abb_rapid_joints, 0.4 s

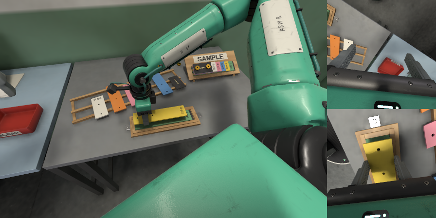R joints 117 41 -124 128 -82 66 11, 439 -173 61, -1 0 -100, 93 -38 -1, 54. L joints 117 40 -84 111 -62 104 -104, 462 152 319, 0 0 -100, 0 100 0, 110. Torso joints 546. Base. Camera 118 -43 512, 53 -36 -77, -56 -83 0
T_ROB_R: MoveAbsJ [117.3,41.3,-124.1,128.0,-82.4,65.9,11.2], vmax, fine, tool0;
T_ROB_R: g_MoveTo 54.0;
T_ROB_L: MoveAbsJ [116.9,40.4,-83.6,111.5,-61.6,103.7,-104.2], vmax, fine, tool0;
T_ROB_L: g_MoveTo 110.0;
Set_torso [546.5];
Set_base [0.0,0.0,0.0];

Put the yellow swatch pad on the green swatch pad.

T_ROB_R: MoveAbsJ [116.2,41.1,-124.7,128.0,-83.8,65.3,11.8], vmax, fine, tool0;
T_ROB_R: g_MoveTo 44.2;
Set_base [0.1,0.0,0.0];
